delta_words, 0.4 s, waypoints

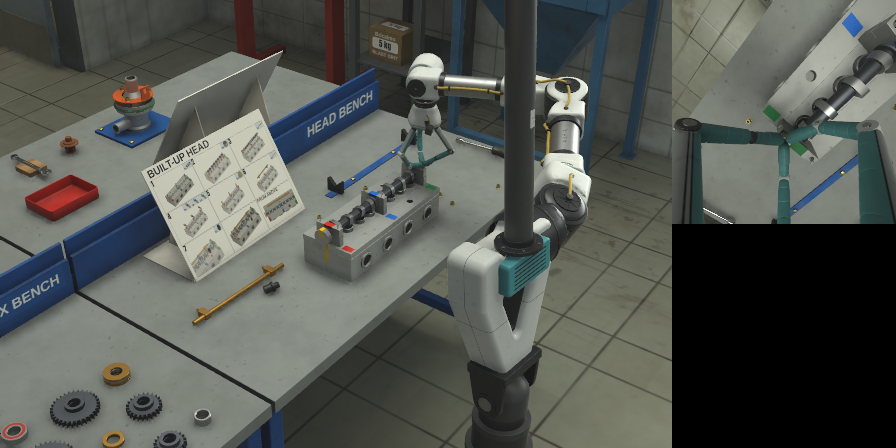R 211 1268 2196, 0 100 0, -90 0 44, 4, tips 0 -7 165, 8 5 167, -8 5 167. Base. Camera 1388, -1 54 84, 100 2 0

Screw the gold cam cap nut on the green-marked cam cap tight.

R right 1 down 1 cw 63 close 4t500504500i488494492m512494492
